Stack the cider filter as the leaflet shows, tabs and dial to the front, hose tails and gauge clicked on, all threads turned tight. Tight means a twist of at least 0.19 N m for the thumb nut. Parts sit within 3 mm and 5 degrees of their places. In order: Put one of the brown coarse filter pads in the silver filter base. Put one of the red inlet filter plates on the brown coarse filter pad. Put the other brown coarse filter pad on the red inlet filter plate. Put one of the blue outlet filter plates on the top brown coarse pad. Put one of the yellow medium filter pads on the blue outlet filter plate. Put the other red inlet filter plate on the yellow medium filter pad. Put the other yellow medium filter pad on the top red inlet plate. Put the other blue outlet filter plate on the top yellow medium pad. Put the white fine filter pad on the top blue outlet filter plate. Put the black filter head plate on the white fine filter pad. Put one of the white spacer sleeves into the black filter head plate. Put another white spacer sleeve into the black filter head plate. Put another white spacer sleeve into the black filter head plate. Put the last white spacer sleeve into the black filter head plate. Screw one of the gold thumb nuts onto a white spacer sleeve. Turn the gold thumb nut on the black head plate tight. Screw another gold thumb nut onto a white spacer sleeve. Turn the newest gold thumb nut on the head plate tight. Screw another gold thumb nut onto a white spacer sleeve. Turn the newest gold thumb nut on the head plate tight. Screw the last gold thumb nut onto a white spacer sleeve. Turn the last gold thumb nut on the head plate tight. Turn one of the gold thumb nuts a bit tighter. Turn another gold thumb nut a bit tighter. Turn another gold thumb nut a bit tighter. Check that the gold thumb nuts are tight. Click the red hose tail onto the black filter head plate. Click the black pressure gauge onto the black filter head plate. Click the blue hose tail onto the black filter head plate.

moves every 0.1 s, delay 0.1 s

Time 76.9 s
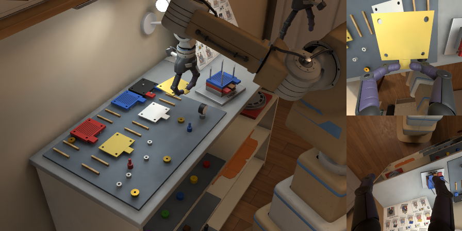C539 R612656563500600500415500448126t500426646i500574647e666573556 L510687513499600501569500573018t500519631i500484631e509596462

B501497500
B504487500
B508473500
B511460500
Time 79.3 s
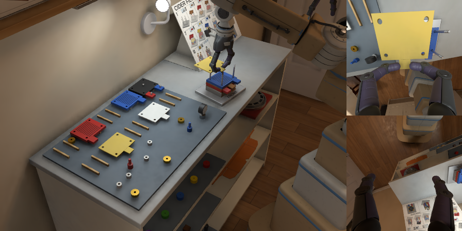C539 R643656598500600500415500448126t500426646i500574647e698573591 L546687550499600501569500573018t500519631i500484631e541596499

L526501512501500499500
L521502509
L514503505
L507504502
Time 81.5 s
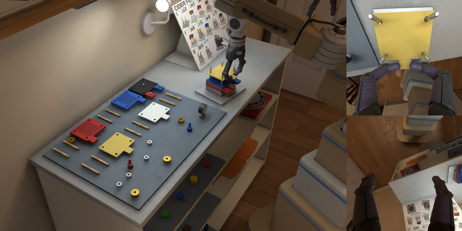C539 R643656598500600500415500448126t500426646i500574647e698573591 L558701556500600501568499573018t500519631i500484631e545604509

L501513499
L501509499t500495497i500509495
Lt500498499i500503499
L501500499t500501500i500499500
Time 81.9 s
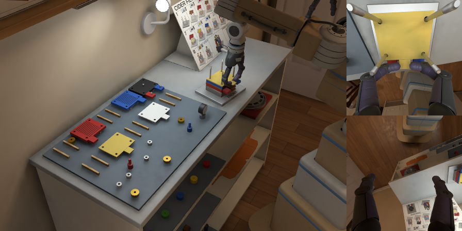C539 R643656598500600500415500448126t500426646i500574647e698573591 L558707556500600501568499573018t500519631i500485631e545609510

Lt500503500i500497500
Lt500506500i500494500
Lt500508500i500491500
Lt500504500
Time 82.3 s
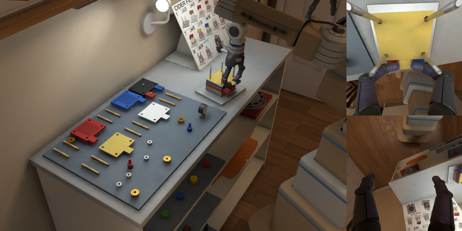C539 R643656598500600500415500448126t500426646i500574647e698573591 L558707556500600501568499573025t500523631i500481631e545609510

hold
hold
hold
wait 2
L506492496
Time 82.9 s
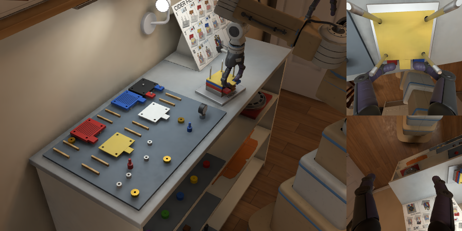C539 R643656598500600500415500448126t500426646i500574647e698573591 L558707556500600501568499573034t500526631i500475631e545609510

L510485491
L506479480500499500500
L498476468500498500500
L485478461500497500500e483483463
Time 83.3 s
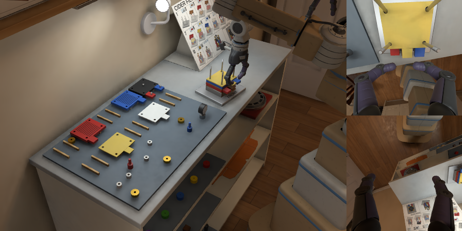C539 R644656598500600500415500448126t500426646i500574647e698573591 L560701550500600502567499574034t500526631i500475631e543605506

L473484459499496500500e483489459
L462490467500496501500e485497461
L454495477502496503500
L451499489503496506500
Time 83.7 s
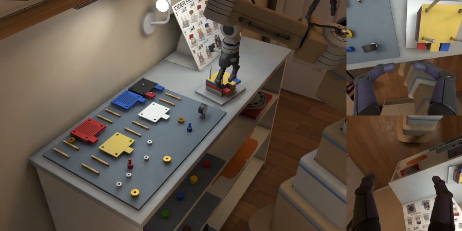C539 R643656597500600500415500448126t500426646i500574647e698573591 L546695535499600503563498578034t500526631i500475631e535601488

L448502497505496509500
L449503501505497509500e495513489
L447504502505497509500e495517491
L448504502505497509500e496516493
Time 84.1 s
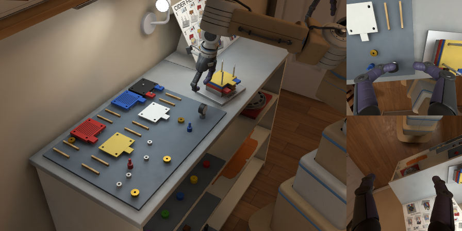C539 R643656598500600500415500448126t500426646i500574647e698573591 L523696534488599509559499581034t500526631i500475631e532604478

L447504503506497509500
L449503503506497509500
L453503503505497508500
L463502503504498507500e499512503
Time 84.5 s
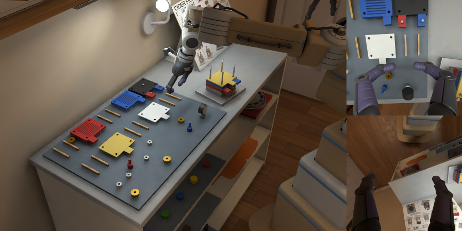C539 R643656598500600500415500448126t500426646i500574647e698573591 L500699535476596516555500583034t500526631i500475631e531610476

L477500502503499505500e499511501
L490499501e500504501
Le500502502
hold
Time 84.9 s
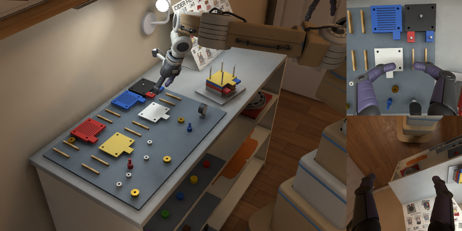C539 R643656598500600500415500448126t500426646i500574647e698573591 L490700535472594518554500584034t500526631i500475631e530613476

hold
hold
L501498499 B499504500
B497513500
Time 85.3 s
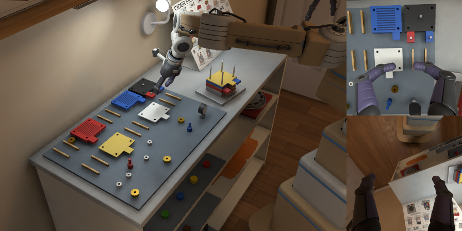C539 R643656598500600500415500448126t500426646i500574647e698573591 L490700535471594518554500584034t500526631i500475631e530613476

B495522500
B494531500
B492538500
B491544499
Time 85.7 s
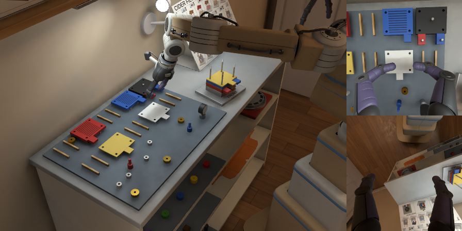C539 R633656588500600500415500448126t500426646i500574647e688573582 L480700526471594518554500584034t500526631i500475631e520613466

B490550499
B488554500
B488557500
L501498499 B488558500
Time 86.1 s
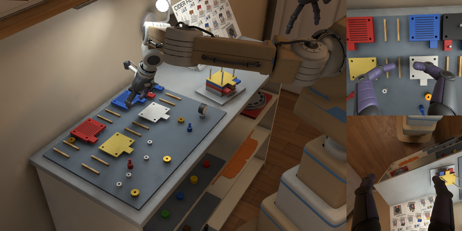C539 R619656574500600500415500448126t500426646i500574647e675573570 L466700512471594518554500584034t500526631i500475631e507613454

B488556500
B488555500
B489550500
B491545500
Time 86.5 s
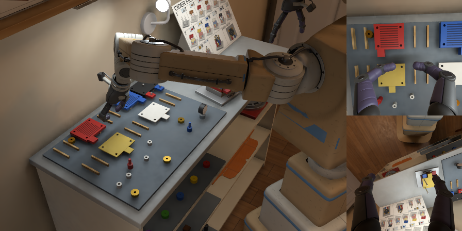C539 R600656557500600500415500448126t500426646i500574647e657573553 L447700495471594519554500584034t500526631i500475631e489613437

B492539500
B493531500
B495521500
B497513500
